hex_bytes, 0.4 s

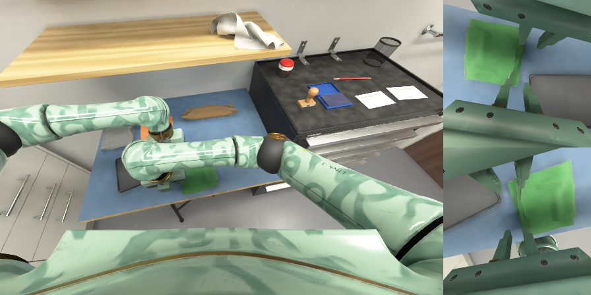R -158 491 164, 3 100 8, 98 -5 21, 24. L -169 490 255, 10 98 -19, -98 6 -21, 27. Base. Head 0 58. Camera 1365, 0 85 53, 100 0 0

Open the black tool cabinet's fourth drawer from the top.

8088037C6800800800C888028007D8800800800C1D800800800800800
